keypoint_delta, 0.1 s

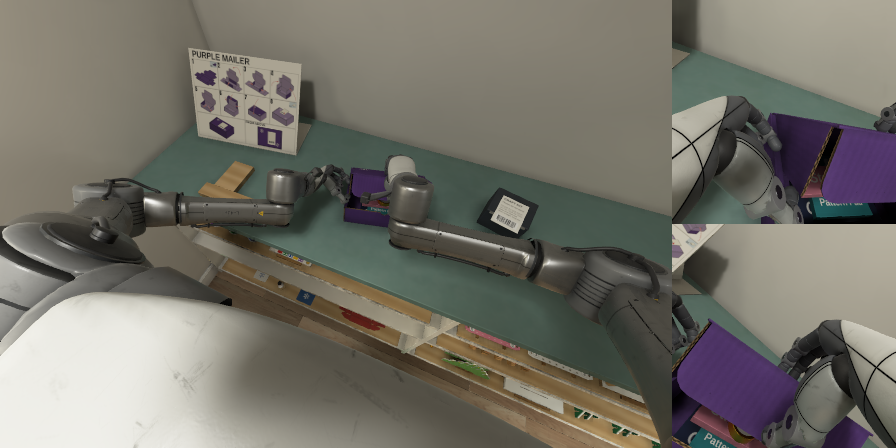R 150 550 488, 4 94 35, 12 -35 93, 58, tips 12 9 134, 25 83 136, 6 83 135, -11 81 132. L 43 615 517, 79 61 -9, -4 -11 -99, 29, tips 15 -20 122, 16 -83 123, 7 -47 80, -11 -43 71. Base. Head 24 57. Camera 701, 0 84 54, 100 0 0

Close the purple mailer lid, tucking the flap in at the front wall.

R500501502503494517498507484t500509499i500496499m500497499r500497500 L497509514486499467502502474t500501500i495494502m500500500r500500500 B500500500
